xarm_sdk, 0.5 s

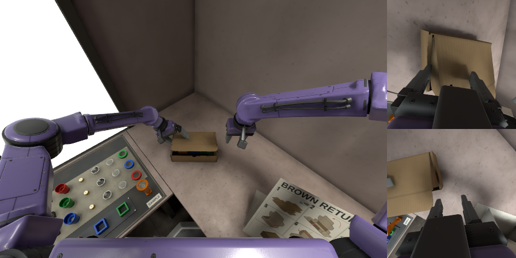R 465 -173 227, 11 -1 -99, -2 -100 1, 47. L 544 74 112, 0 -55 -84, -1 -84 55, 92. Base. Head 0 52. Camera 122 -1 736, 62 0 -79, 0 -100 0
right.set_servo_cartesian([465.5, -172.7, 227.4, 179.4, -6.6, -1.2])
right.set_gripper_position(424)
left.set_servo_cartesian([544.4, 74.3, 112.1, 146.6, -0.3, -0.6])
left.set_gripper_position(836)
base.move(0.0, 0.0, 0.0)
head.move(0.1, 52.0)

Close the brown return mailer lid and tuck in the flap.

right.set_servo_cartesian([446.0, -77.8, 254.0, 179.9, 19.6, -1.1])
right.set_gripper_position(668)
left.set_servo_cartesian([541.9, 74.8, 101.6, 146.3, 0.1, -0.7])
left.set_gripper_position(850)
base.move(0.1, 0.0, 0.0)
